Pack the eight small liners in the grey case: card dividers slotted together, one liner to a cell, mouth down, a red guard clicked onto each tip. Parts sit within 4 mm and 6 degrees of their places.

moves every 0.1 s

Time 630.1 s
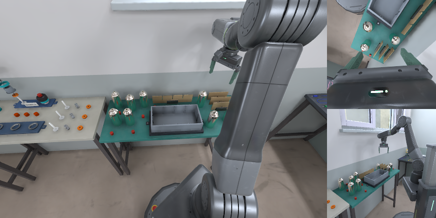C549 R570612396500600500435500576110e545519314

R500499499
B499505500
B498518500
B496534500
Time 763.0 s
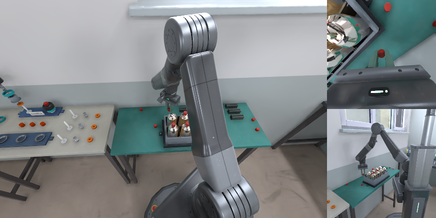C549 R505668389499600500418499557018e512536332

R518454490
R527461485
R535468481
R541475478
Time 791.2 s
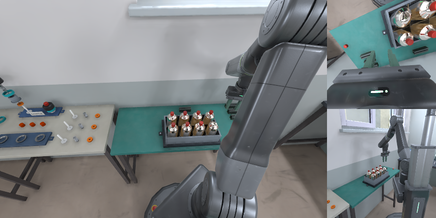C549 R588642368499600500402499520036e554519311

R545525496
R544528496
R544528496
R544527496
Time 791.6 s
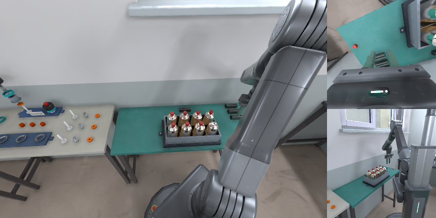C549 R608654366499600500402499520036e567527319

R543527496
R543527496
R543527495
R542527496
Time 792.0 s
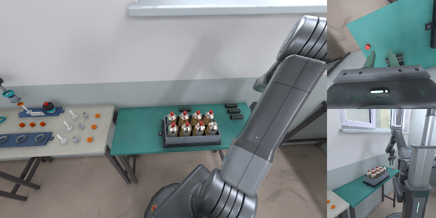C549 R628666365499600500402499520036e582538325

R536523497
R528517497
R515508498
R504502499
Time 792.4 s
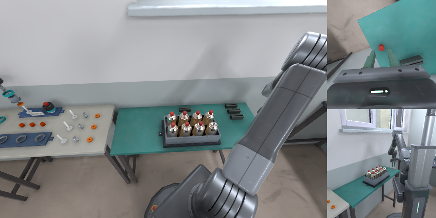C549 R640675364500600500402500520036e591546328

hold
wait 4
R499499500
hold
hold
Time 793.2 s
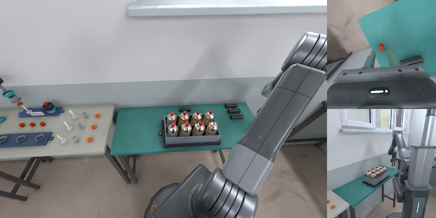C549 R640674364500600500402500520036e591546328

hold
R499512499
R499524499
R500526499
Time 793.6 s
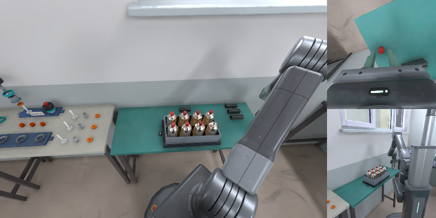C549 R640681364500600500402500520036e592549330

R500520499
R499510499
R499502499500500500500
hold
R500499499500500500464
hold
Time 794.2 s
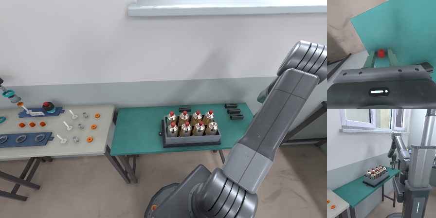C549 R640685364500600500402500520036e594553332

hold
hold
hold
hold
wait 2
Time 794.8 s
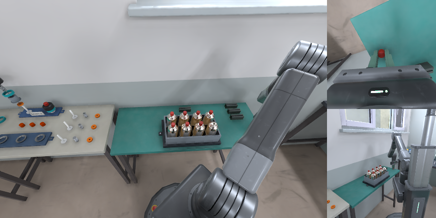C549 R640685364500600500402500520019e594553332

R497493499
R492481498
R482472497
R468471494
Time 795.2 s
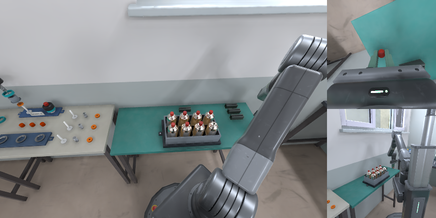C549 R636678364500600500402500520019e590547330

R460472493
R457472493
R458472493
R458472492
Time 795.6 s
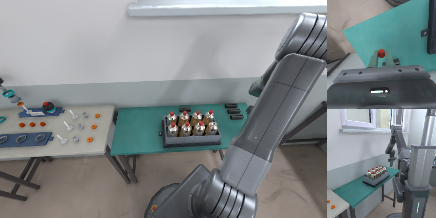C549 R618666361500600500402500520019e576533324

R458472492
R458472493
R458472493
R458472492
